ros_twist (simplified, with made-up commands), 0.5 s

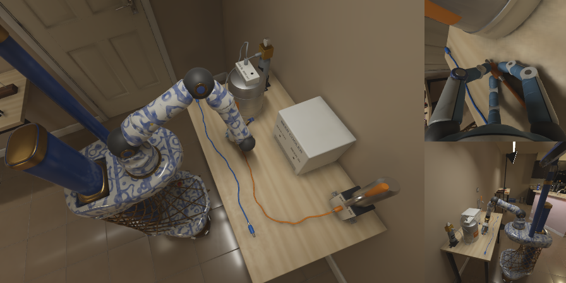R 497 86 835, 4 75 -66, -4 -66 -75, 17, tips 0 -17 147, 16 5 146, -16 5 146. Base. Camera 298 -464 1760, 7 49 -87, 93 -34 -11

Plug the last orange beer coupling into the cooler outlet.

twist: {linear: {x: 0.000, y: 0.000, z: 0.027}, angular: {x: 0.00, y: 0.00, z: 0.00}}
gripper: {position: 0.001}
thumb: {thumb_x: 0.000, thumb_y: 0.014, thumb_z: -0.008}
index: {index_x: -0.017, index_y: -0.010, index_z: -0.012}
middle: {middle_x: 0.020, middle_y: -0.011, middle_z: -0.010}
cmd_vel: {linear: {x: 0.000, y: 0.000}, angular: {z: 0.000}}
